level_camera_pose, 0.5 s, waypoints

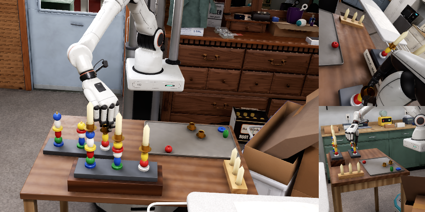R -150 743 1272, 2 100 0, 73 -2 -69, 11, tips 22 43 177, 22 87 178, 10 63 99, -14 59 89, -31 58 80. Camera 874, 4 45 89, 100 -8 0
R463686568502600500573498431011t500500500i500500500m500500500r500500500l500500500

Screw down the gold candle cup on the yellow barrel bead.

R462686568502600500573499431006t481504500i518496500m500500499
